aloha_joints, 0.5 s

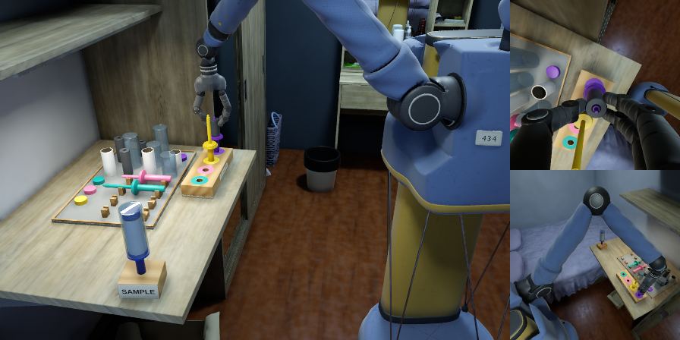R joints 5 140 -139 104 34 41 -24, -299 -836 1036, 3 4 -100, -12 99 3, 24, tips 0 -25 176, 15 22 178, -15 22 178. Torso joints 616. Base. Camera 1242 -714 1658, -88 1 -48, 3 100 -2
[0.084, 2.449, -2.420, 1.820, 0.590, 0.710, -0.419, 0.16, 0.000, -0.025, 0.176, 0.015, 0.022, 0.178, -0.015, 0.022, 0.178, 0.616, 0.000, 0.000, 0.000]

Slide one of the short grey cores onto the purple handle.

[0.078, 2.495, -2.411, 1.771, 0.599, 0.795, -0.389, 0.22, 0.000, -0.031, 0.176, 0.015, 0.028, 0.178, -0.015, 0.028, 0.178, 0.616, 0.000, 0.000, 0.000]
